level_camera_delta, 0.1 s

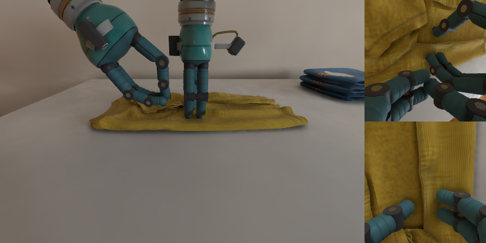R 23 123 289, 0 100 -1, 0 -1 -100, 25, tips 0 -22 145, 12 20 147, -12 21 147. L -38 83 252, 64 77 0, 77 -64 0, 0, tips 0 7 145, 12 -3 146, -12 -3 146. Base. Head 0 29. Camera 947, 0 48 88, 100 0 0

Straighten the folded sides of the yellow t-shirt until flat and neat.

R500503500500500500501t500500500i500501500m500500500 L500500500t500498500i500501499m500501499
